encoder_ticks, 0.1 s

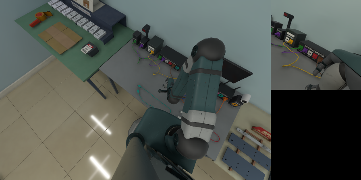R joints -22 59 139 -74 25, 440 182 105, 24 37 -90, 96 2 27, 15, tips 15 25 124, 16 68 125, 7 44 74. Torso joints 778. Base. Head 31 69. Camera -12 202 903, 31 19 -93, 52 -85 0
1800,2717,3625,1207,2331,15,15,25,124,16,68,125,7,44,74,778,0,0,2048,2404,2830

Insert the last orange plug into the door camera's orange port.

1880,2752,3640,1151,2433,15,15,25,124,15,67,125,7,44,73,778,0,0,2048,2404,2830
